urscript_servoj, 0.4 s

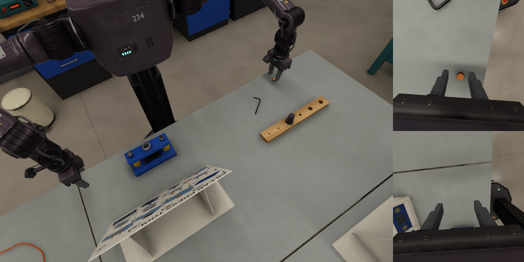R joints 113 83 -126 120 -77 -4 31, 359 -366 123, 0 0 -100, -100 -8 0, 60. L joints 91 112 -115 101 -67 -4 -7, 229 567 53, 0 -1 -100, -100 -8 0, 38. Torso joints 821. Base. Camera 817 -53 856, -51 16 -85, 43 90 -9
servoj([1.9773, 1.4405, -2.2069, 2.0866, -1.3401, -0.0695, 0.5377]) # right
rq_move(116) # right
servoj([1.5884, 1.9613, -2.0029, 1.7656, -1.1659, -0.0770, -0.1294]) # left
rq_move(166) # left
set_torso([0.821])
set_base([0.000, 0.000, 0.0000])

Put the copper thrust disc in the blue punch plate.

servoj([1.5936, 1.9643, -2.0680, 1.6825, -1.0987, -0.0556, -0.2111]) # left
set_base([0.000, 0.000, -0.0002])
